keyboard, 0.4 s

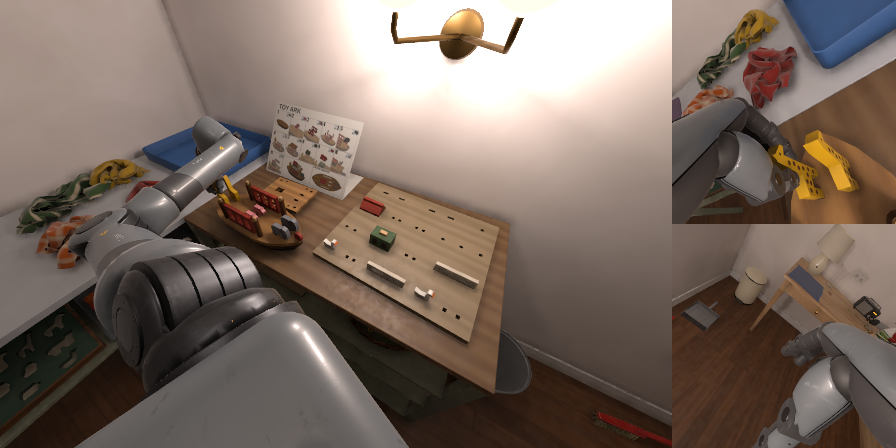R 562 273 -192, 0 100 0, 86 0 -50, 96, tips 17 -13 122, 29 106 123, 6 107 125, -18 107 121. L -405 480 630, 10 99 -9, 94 -12 -32, 1, tips 17 -35 123, 24 -58 125, 6 -47 121, -14 -43 56. Base. Head 52 46. Camera 613, 0 72 70, 100 0 0

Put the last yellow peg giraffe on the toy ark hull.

L> f4 x1
